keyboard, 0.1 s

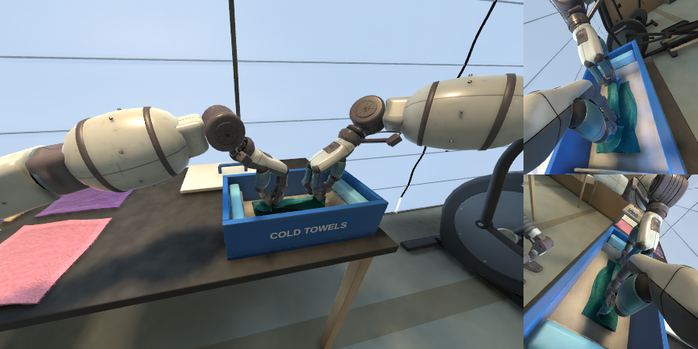R 185 311 448, 1 100 -1, -98 1 -20, 0, tips 22 56 150, 29 67 153, 6 68 153. L 25 313 419, 0 100 0, -85 0 -52, 0, tips 23 -53 151, 30 -72 154, 7 -67 152. Base. Head -11 29. Camera 408, 0 48 88, 100 0 0

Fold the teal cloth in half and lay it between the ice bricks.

R> a2 r5 w5 L> a2 r5 w4 e1
